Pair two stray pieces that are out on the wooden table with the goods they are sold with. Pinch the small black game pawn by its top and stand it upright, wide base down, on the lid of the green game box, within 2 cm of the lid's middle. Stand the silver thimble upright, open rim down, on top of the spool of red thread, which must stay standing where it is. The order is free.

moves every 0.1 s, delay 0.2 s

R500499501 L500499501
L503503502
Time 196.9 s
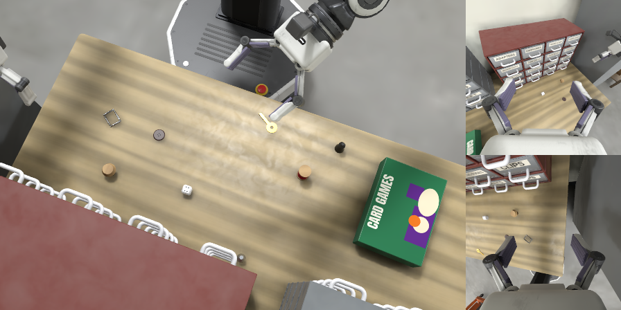C575 R392722343515592464409527531096e410633427 L507672324428541444437497578096e578608414

L507509504500501499500
L514517505498503496500
L520524506495505492500
L522527506492507489500
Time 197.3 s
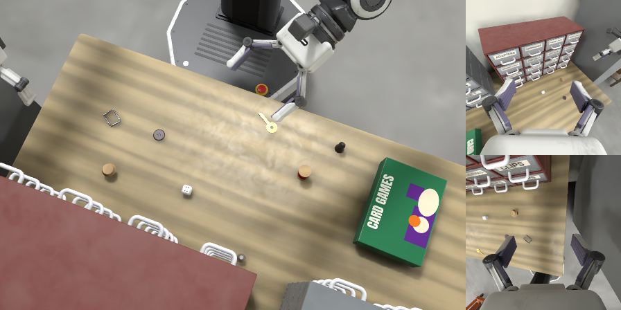C575 R392722343515592464409527531096e410634427 L509675324428542444438497578096e580609413

L520525506490508487500
L518523506490508485500
L516521506490507484460
L515520506491507483460
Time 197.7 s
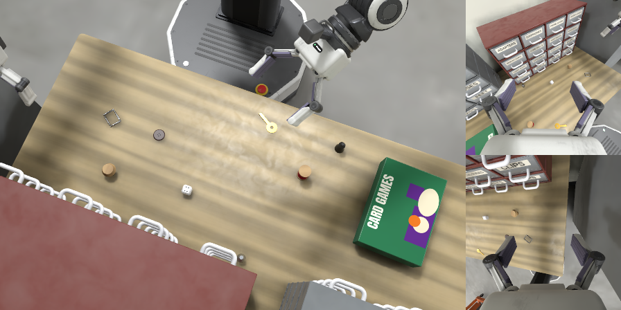C575 R392722342515592464409527531096e410634427 L519687326430547447449519584096e595616408

L514520506491507483460
L515520506492507483473
L515520506492507483500
L514519505493508483500
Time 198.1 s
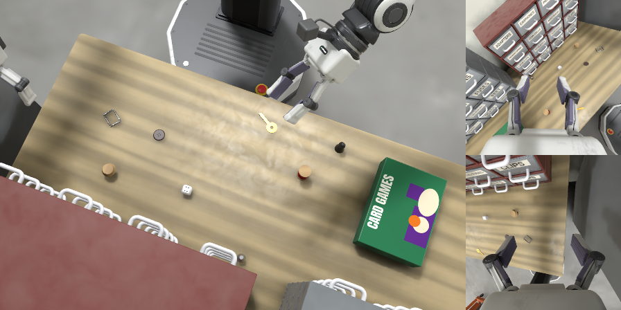C575 R392722343515592464409527531096e410634426 L525695328436556447464540585046e601619407

L514518506493508483500
L513518506494508482500
L513518506494508482500
L513518505495509482500
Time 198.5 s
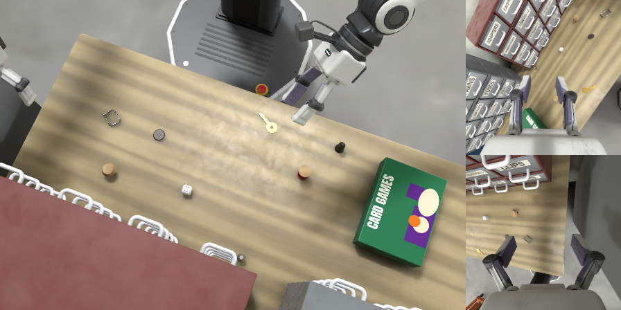C575 R392722342515592464409527531096e410634426 L531702329445565448485554583046e604621406

L513518505495509483500
L513518505496509483500
L514517506496509483500
L513516506497510483500
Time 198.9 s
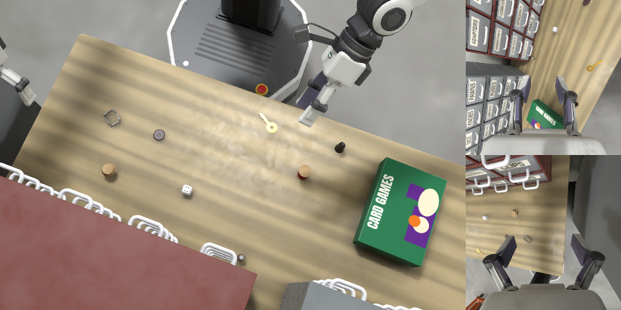C575 R392722343515592464409527531096e410634426 L536709331453572449506560579046e605622405

L513517505497510482500
L513517505498510482500
L513517505499510483500
L513517505499510483500
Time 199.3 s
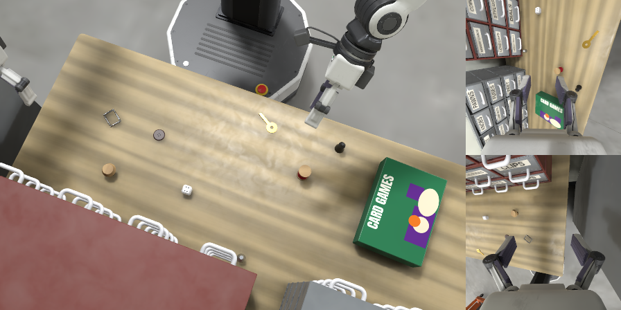C575 R392722343515592464409527531096e410634427 L542717332466581451535559573046e603623402

L513516504499511483500
L513517505500511483500
L513517504500511483500
L512517504501511484500
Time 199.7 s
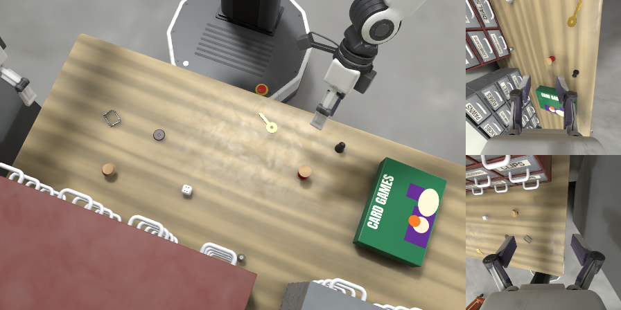C575 R392722343515592464409527531096e410634426 L547724334479587455558548565046e600623399

L512517504502511484500
L513517504502511484500
L513518504502512484500
L513519503503512484500
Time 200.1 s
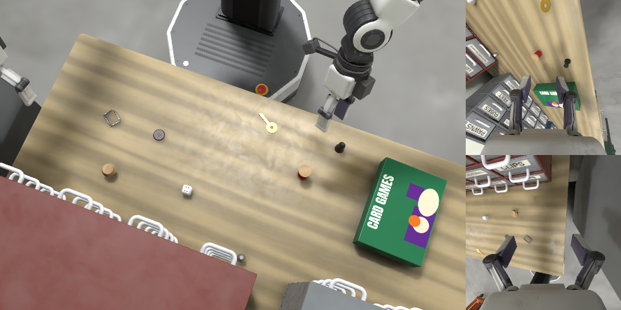C575 R392722343515592464409527531096e410634426 L552731334492591459577532555046e595624395

L513520503504512484500
L513523502505511485500
L514527501506509487500
L512525499505506491500
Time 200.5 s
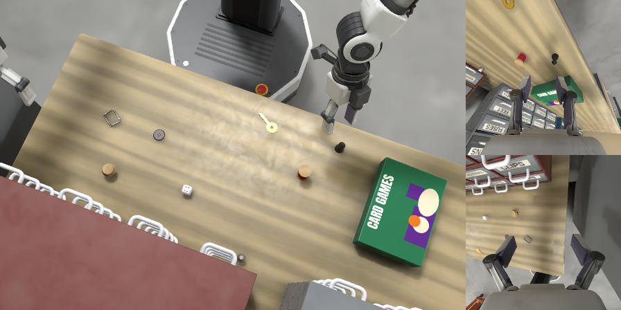C575 R392722343515592464409527531096e410634427 L558740335505593464590511542046e589627388

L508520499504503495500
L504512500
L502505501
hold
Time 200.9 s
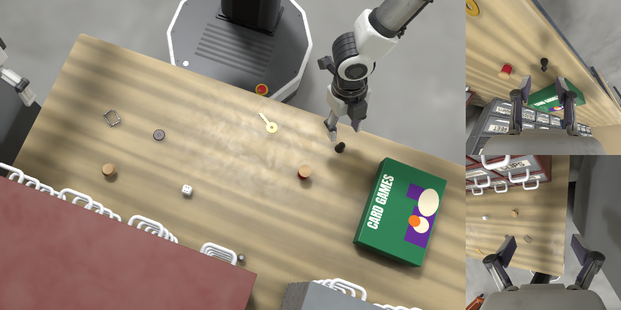C575 R392722342515592464409527531096e410634427 L561749334512595469593500537046e587631382

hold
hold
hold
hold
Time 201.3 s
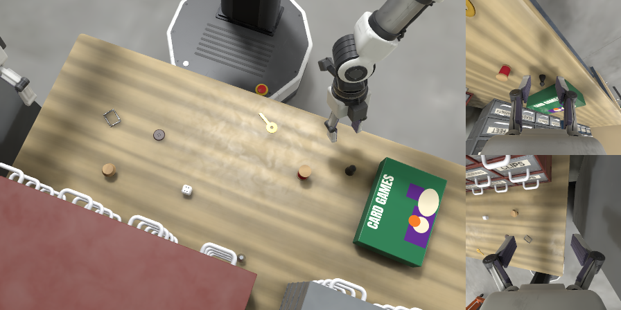C575 R392722343515592464409527531096e410633427 L562749334512594469593500537046e587632381

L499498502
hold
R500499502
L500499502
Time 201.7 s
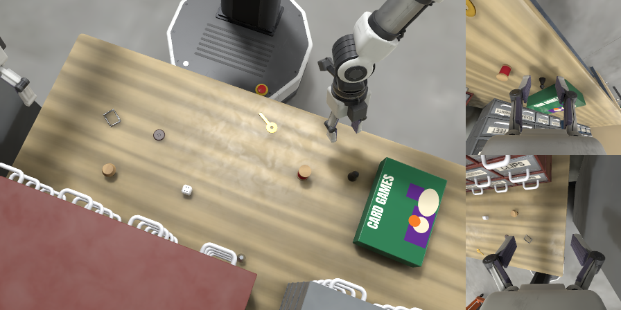C575 R392722343515592464409527531096e410634427 L561749334512594469593500537046e587632381

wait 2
L503496495500501499500
L506494487500502499500
L510493479500504500500
L512495474500506500500
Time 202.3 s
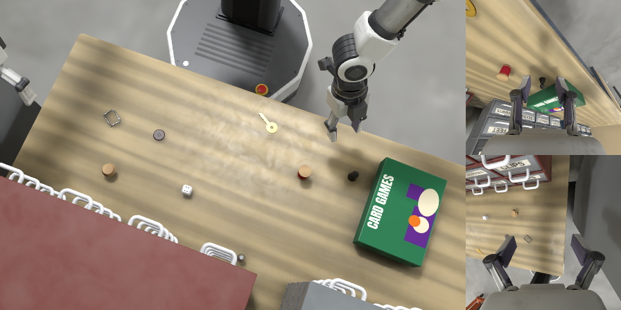C575 R392722343515592464409527531096e410633427 L562748333512594469593500536046e588632382

L513502471500507500500
L512509473500507499500
L509518477499505499500
L506524482499503500500
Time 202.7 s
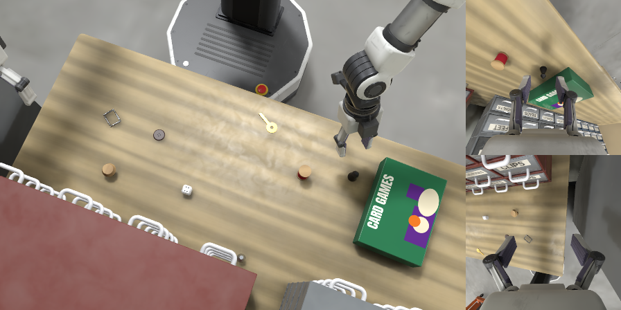C575 R392722343515592464409527531096e410633427 L566747324510595469596500530046e592635380

L504525488
L502521493
L501515497
L500508499
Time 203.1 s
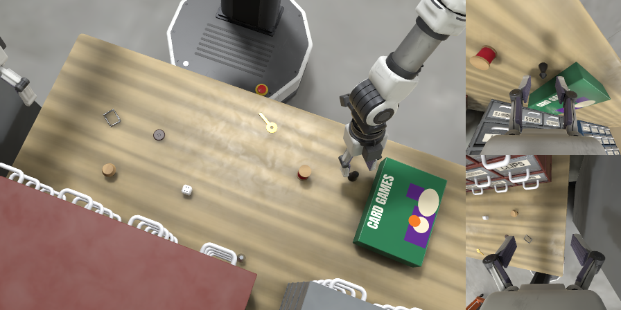C575 R392722343515592464409527531096e410633427 L569756315508595469597500525046e591643374

L500503501
hold
hold
L500499502500500500463
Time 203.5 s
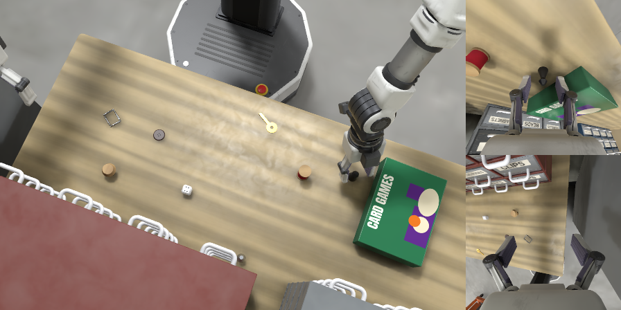C575 R392722343515592464409527531096e410633427 L570761314508594468597500525046e589646371

L500499501
hold
hold
hold
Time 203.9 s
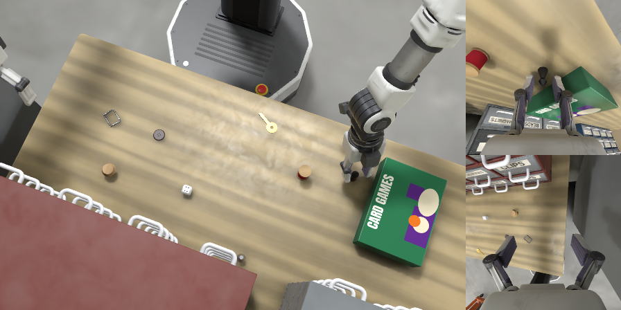C575 R392722343515592464409527531096e410633427 L570761313508595468597500525016e589646371

hold
hold
L499499502500500500504
hold
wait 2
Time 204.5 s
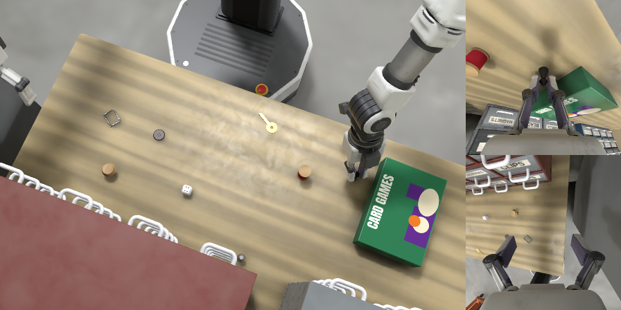C575 R392722343515592464409527531096e410633427 L570761314508595468597500525016e589646371

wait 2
L500493501
L501484501
L503471499499502500500
L507463496499505500500
L516459488500507499500
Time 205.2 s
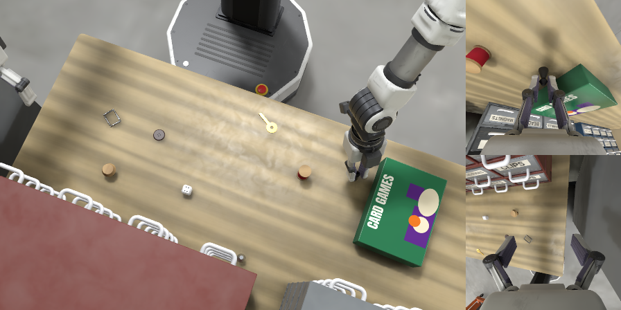C575 R392722342515592464409527531096e410633427 L570757313508595468597500524016e592643374

L524461479500508499500
L532469471500508500500
L536479468500508500500
L535490469500508499500
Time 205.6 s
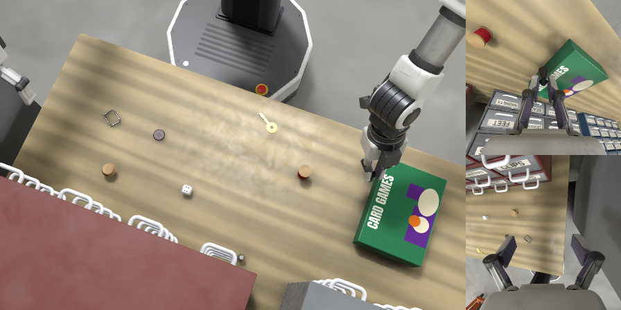C575 R392722343515592464409527531096e410633427 L576743308505594467599500516016e599640380

L530497473499507499500
L521503481
L513506490499502499500
L505504497
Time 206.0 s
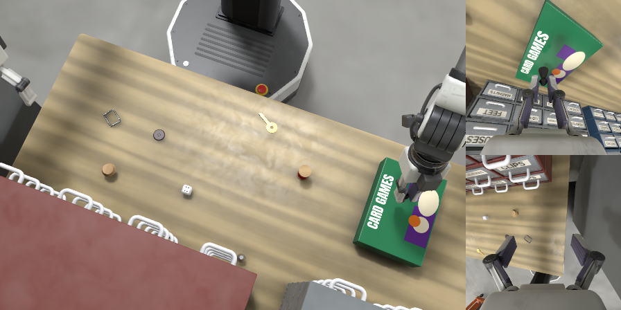C575 R392722342515592464409527531096e410633427 L591738295501595467600501504016e605647379

L501501500
hold
hold
hold
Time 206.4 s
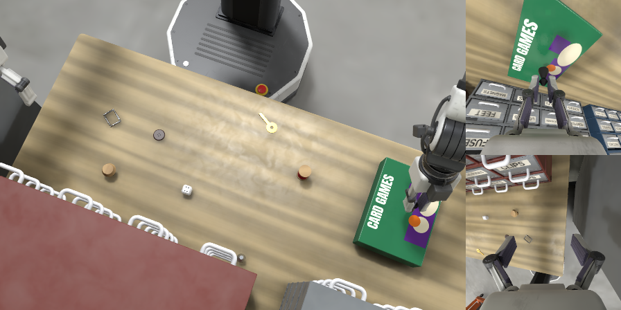C575 R392722343515592464409527531096e410633427 L593740293501594467600500503016e605648378

L500499502
L500502502
L499508502
L499513502
L499515502
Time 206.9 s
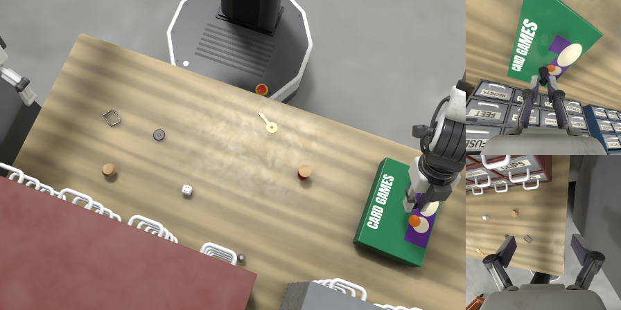C575 R392722343515592464409527531096e410633427 L593741293501594467600500503016e605648378

L500513501
L500510502
L499506502
L499503502
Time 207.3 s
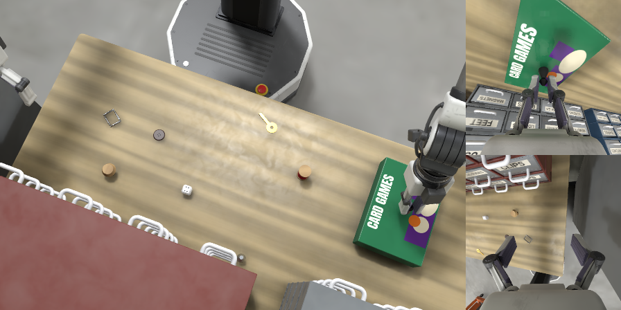C575 R392722343515592464409527531096e410633427 L593748292501594467600500503016e604651375

L499501502
hold
L500500502500499500524
hold
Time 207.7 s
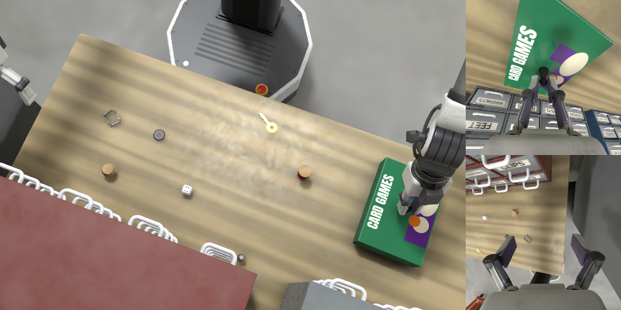C575 R392722343515592464409527531096e410633427 L593749292501594467600500503016e603652375

L500500502500500500500
hold
hold
hold
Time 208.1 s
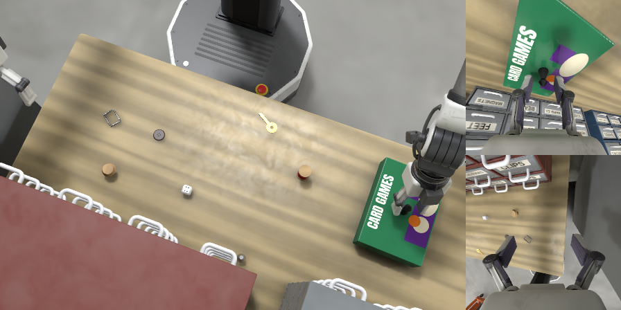C575 R392722342515592464409527531096e410633427 L593749292501594467600500504040e604652375

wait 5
L499498503
hold
hold
hold
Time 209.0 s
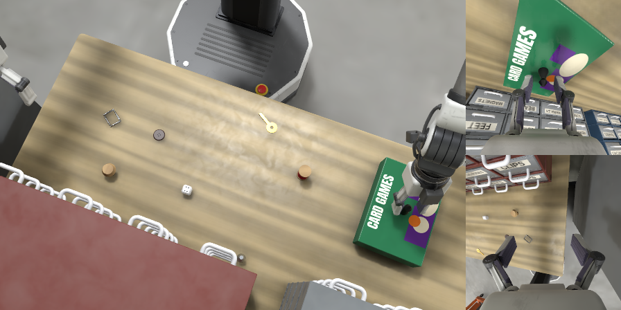C575 R392722343515592464409527531096e410633427 L593749293501594467600500504040e604652375

L500491501
L499483501
L495475501499500499500
L488473500497501498500
L477477496493504497500
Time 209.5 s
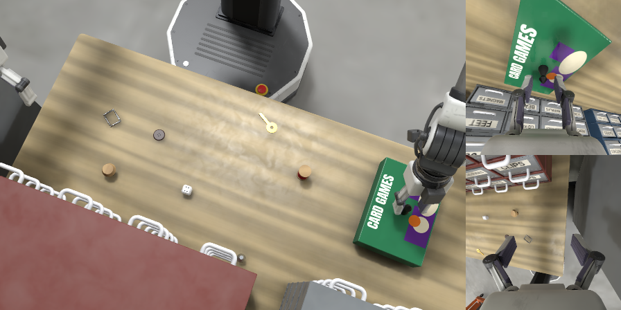C575 R392722342515592464409527531096e410633427 L593745292501594467600500504040e604649376

L466485493489508496500
L460493491487511496500
L458498490486513498492
L456502490487515500500
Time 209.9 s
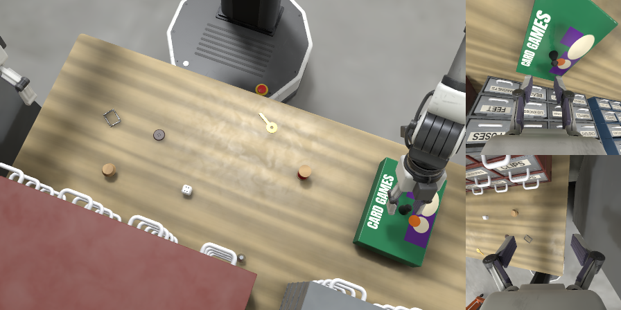C575 R392722343515592464409527531096e410633427 L583737290503590457600495497040e597643377

L455504491488516501500
L453506491489517502500
L452507491491518503500
L452508492494519504500
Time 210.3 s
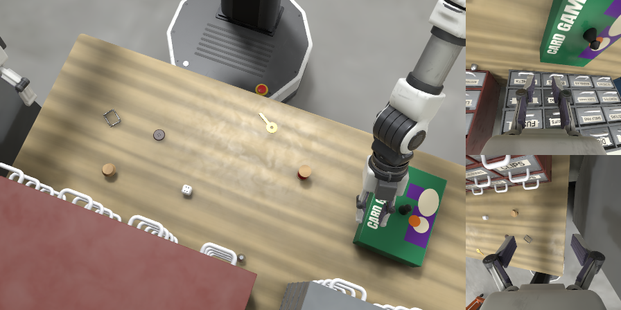C575 R392722343515592464409527531096e410633427 L565738285494581442597492478032e586642373

L452508492496520504500
L454508491497520504500
L455509492500520504500
L457510493503520503500
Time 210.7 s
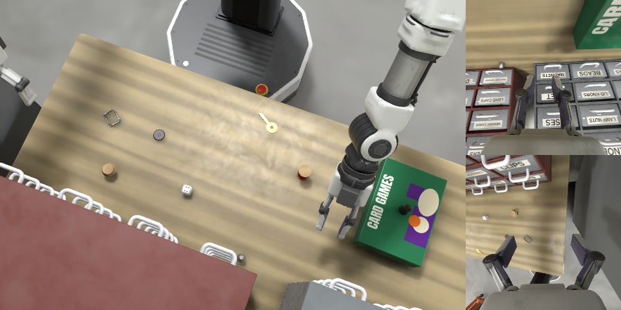C575 R392722343515592464409527532096e410633427 L546742281475576440589493455032e575646367

L459510493505519501500
L461510493506519499500
L463511493507518497500
L465514492507514495500
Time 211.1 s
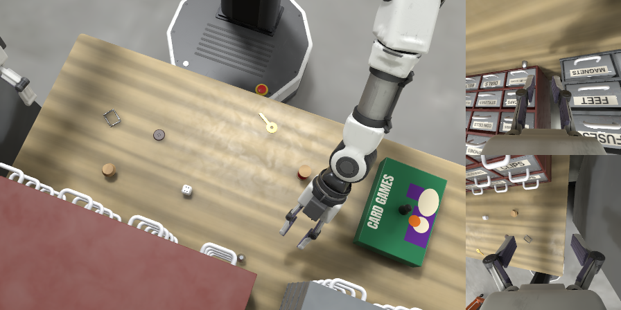C575 R392722343515592464409527531096e410633427 L531745277460577450576497435032e566651363

L467516492505510495500
L475515493503506496500
L485511496
L494505498
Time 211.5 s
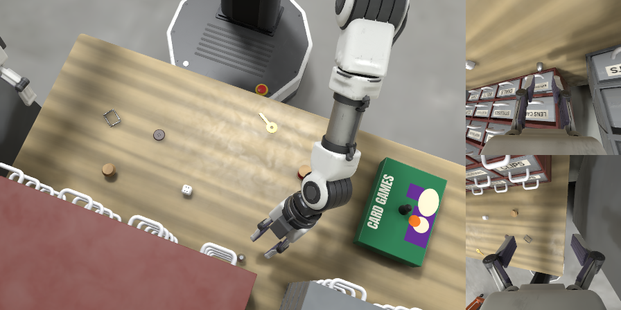C575 R392722343515592464409527531096e410633427 L515752273457584468560500420032e550666357

L498501501
hold
hold
R500500501
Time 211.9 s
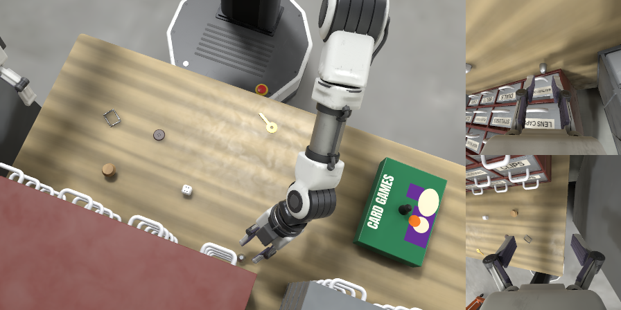C575 R392722343515592464409527531096e410633427 L512755272457585469559500419032e549668357

hold
L501499501
hold
L501499501
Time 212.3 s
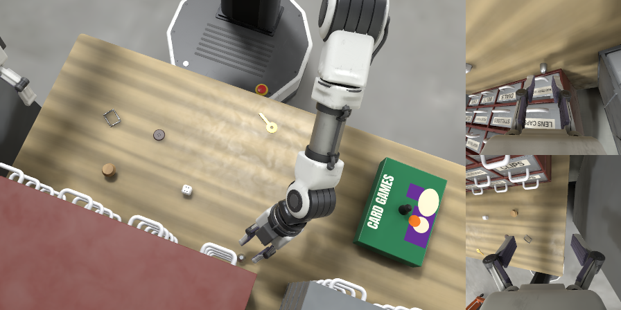C575 R392722343515592464409527531096e410633427 L512755272457585468559500419032e549668357

hold
hold
hold
L499503500
L496509499
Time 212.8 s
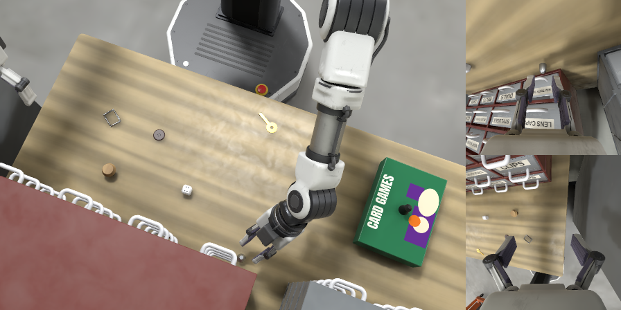C575 R392722343515592464409527531096e410633427 L512755272457585468559500419032e549669357

L493516497500501499500
L490519495
L491516495500500500500
L494512497
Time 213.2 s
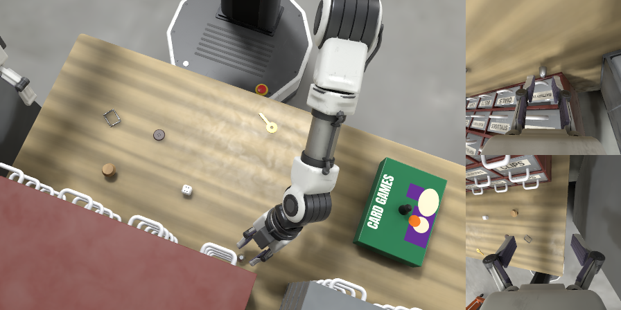C575 R392722343515592464409527531096e410633427 L510760270458585469558500419032e546676355

L496507499
L498505500
hold
hold
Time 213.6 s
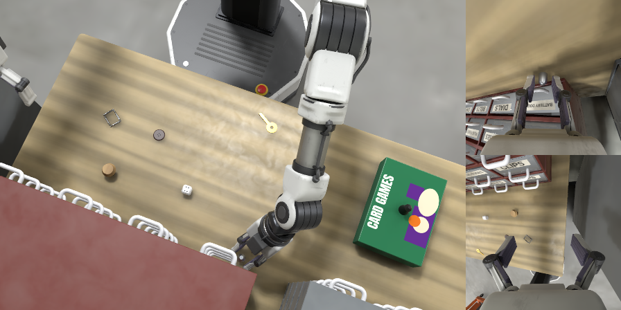C575 R392722343515592464409527531096e410633427 L508764268457585469559500419032e545681355

hold
L500498502500500500479
L500499502
hold
L500500501
